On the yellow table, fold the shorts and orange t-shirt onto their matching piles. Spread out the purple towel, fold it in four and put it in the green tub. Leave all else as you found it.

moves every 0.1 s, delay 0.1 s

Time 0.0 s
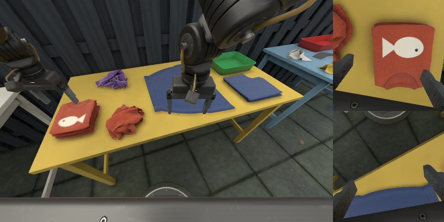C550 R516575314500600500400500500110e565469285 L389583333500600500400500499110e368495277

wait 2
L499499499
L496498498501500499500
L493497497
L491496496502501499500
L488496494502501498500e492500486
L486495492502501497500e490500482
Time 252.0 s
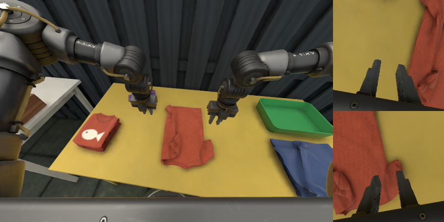C550 R558616330499600500599501487026e613526314 L474614344502598517599500486026e418520325

B500500473
R501500499 B500500456
R503500499 L503499500 B500500444
R503500499500501500500 B500500438
B500500439
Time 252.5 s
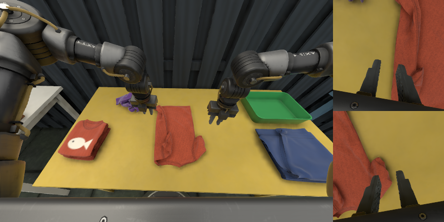C550 R558616330499600500599501487026e611526316 L474614344502598517599500486026e415520323

B500500448
B500500463
B500500481
hold
R497500501500499500500 L497500500
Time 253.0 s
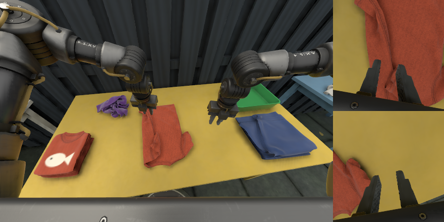C550 R558616330499600500599501486026e612526314 L474613344502598517599500486026e418520325

hold
hold
L501500500
hold
hold
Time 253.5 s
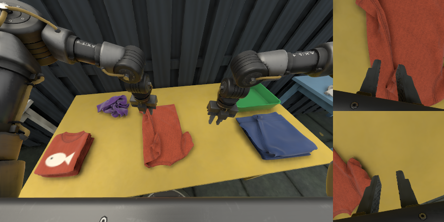C550 R558617330499600500599501487026e613526314 L474613344502598517599500486026e417520325

hold
R497501499500499500512 L503501505500499500506
R494503497500498500500 L507502510501498500500
R489506496500496500500 L513504518501496500500
R485508495500495500500 L517506524502495500500
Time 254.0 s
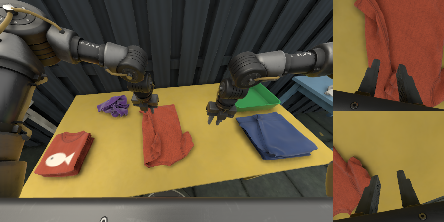C550 R556617330499600500599501489036e612526315 L476614347502598518599500488032e419520325

R483509494500494500500 L520508528502494500500
R482510494500494500500 L522510529503494499500
R482511493500494500500 L523511529504494499500
R482512493500494499500 L523513529504494500500
R483512494500494500500 L523513528504494500500
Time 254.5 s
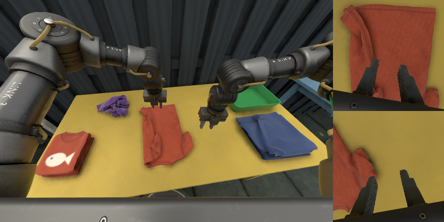C550 R548622327500600500600500499038e604529320 L486619361500598522600500498032e431526328

R484513494500495500500 L524515527504494500500
R485513495500496500500 L524515526505495500500
R485513495500496500500 L525516524505496500500
R486514495500496500500 L524517523506496500500
R486514495500496500500 L524519522506496500500
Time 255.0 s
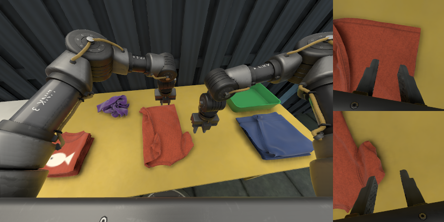C550 R540629324500600500600500507038e596534324 L497626373498596528600500507032e447534329

R487515496500496500500 L524521521507496500500
R488515496500496500500 L524523520507496500500
R490515496500497500500e486509505 L523523517507497501500
R491514497500498500500 L521522515507498501500e530533491
R493511498 L516518511506499501500e521531492
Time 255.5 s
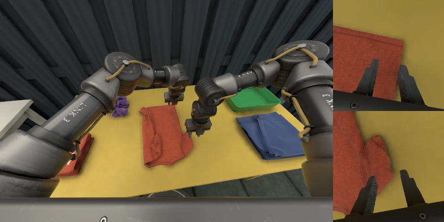C550 R535636322501600500599500513038e589539327 L509636383495593538599500513032e465546326

R495508498500499500500 L511514508504499500500
hold
L502503501
hold
hold
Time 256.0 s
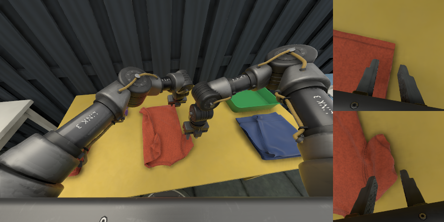C550 R533639322500600500599500514038e586542329 L513642386494591542599500514032e471556323

hold
R500507499 L500505502
R500515498 L500510503
R500521497 L500514503e504516497
R500521497 L500514503e504517497
R500514498 L500510502
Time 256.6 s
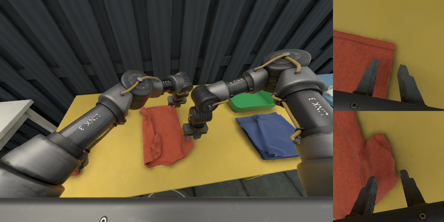C550 R533644321500600500599500514038e585546329 L513645387494591542599500514032e473559322

R499505499 L500504501
hold
hold
R500500500
hold
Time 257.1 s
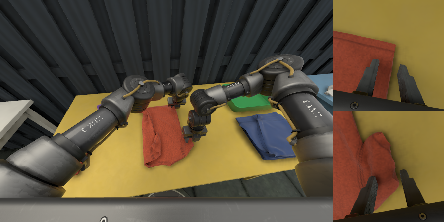C550 R533647321500600500599500514038e585549329 L513647387494591542599500514032e474562322

R500502500 L500501500
R500504500 L500503499
R500505499 L500506499
R500506500 L500507499
R500506500 L500506500
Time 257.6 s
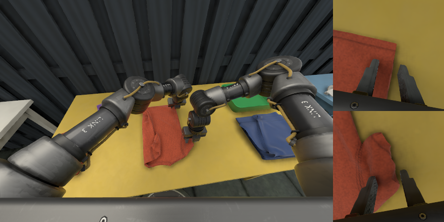C550 R533649321500600500599500514038e585550329 L513649387494591542599500514032e474563322

R500506500 L500505500
R500506499 L500506500
R500506500 L500506500
R500506500 L500506500
R500506500 L500506500
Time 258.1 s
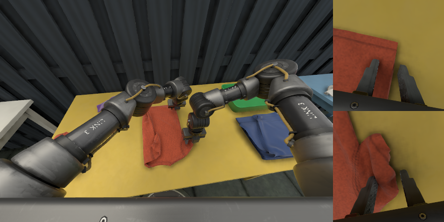C550 R533652321500600500599500514038e585552329 L513652387494591542599500514032e475565321

R500507500 L500507500
R500500500 L500500500
hold
hold
hold
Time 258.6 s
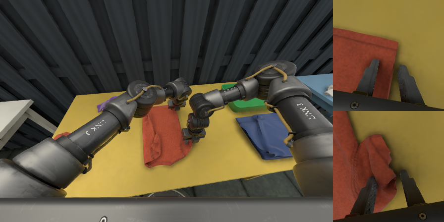C550 R533653321500600500599500514038e585553329 L513652387494591542599500514032e475566320

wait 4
R500501500 L500501500
hold
hold
R500502500 L500502500
hold
hold
R501501500500500500462 L500502501500500500468
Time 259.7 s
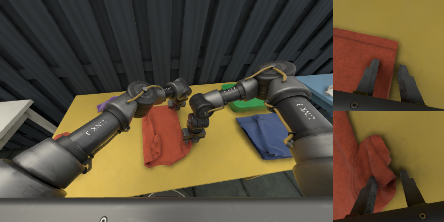C549 R533653321500600500599500514038e585554330 L513653387494591542599500514032e475566320

hold
hold
L500502500
hold
hold
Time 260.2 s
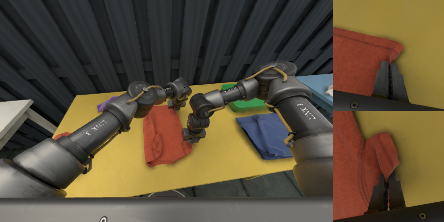C549 R533653321500600500599500514004e585554330 L513653388494591542599500514003e476566320

R500502500
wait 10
R500499500 L500501500
R499496500 L500499500500500499500
R497491500 L499496500499500498500
R495487500 L498493499499501498500
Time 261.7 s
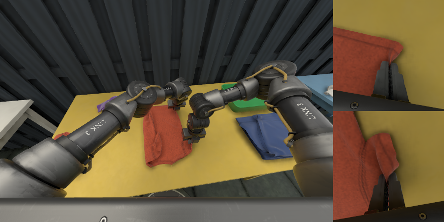C550 R533652321500600500599500514004e585553329 L513652387494591542599500514003e475566321

R492483499500499501500 L497490499499501497500
R491482498 L495489499500501497500
R489483498 L495489499500501496500
R488484499 L494491499499502496500
R485485498500500499500 L493492499499502495500
